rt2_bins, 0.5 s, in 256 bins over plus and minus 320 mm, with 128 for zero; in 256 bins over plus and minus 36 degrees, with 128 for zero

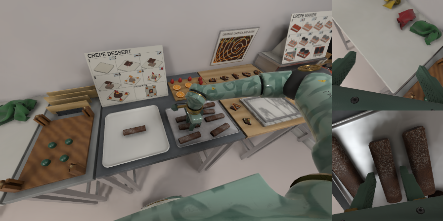R 424 -227 27, -1 -1 -100, 100 -8 -1, 41. L 240 642 372, 58 50 -65, 65 -76 -1, 102. Base. Head -15 50. Camera 127 -20 549, 62 -17 -77, -26 -97 0

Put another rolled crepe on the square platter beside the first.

0 128 128 127 128 128 128 166 128 128 128 128 128 128 18 128 128 128 128 128
